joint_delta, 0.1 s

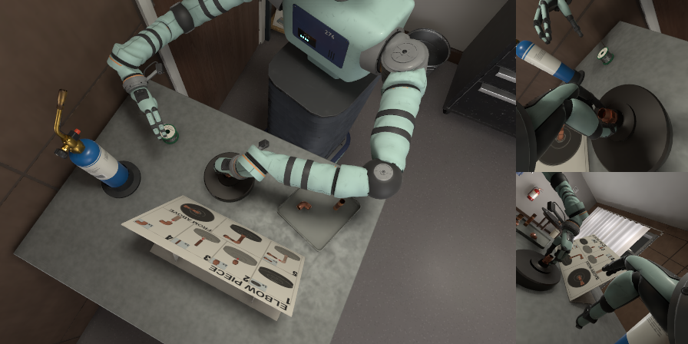R joints 45 46 -13 88 124 -71 -27, 575 -172 165, 22 53 -82, 33 75 57, 81, tips 13 -10 103, 18 89 104, 3 90 105. L joints 87 48 -81 96 99 -50 17, 526 32 67, -1 1 -100, -46 89 2, 17, tips 13 -19 104, 12 -60 105, 6 -36 62. Torso joints 232. Base. Camera 688 314 979, -23 -22 -95, -68 74 -1

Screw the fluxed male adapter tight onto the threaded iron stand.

R502501500501500500502500t500500500i500500500m500500500 L533498461579275424978501t500500500i500500500m500500500 T499 B500500500
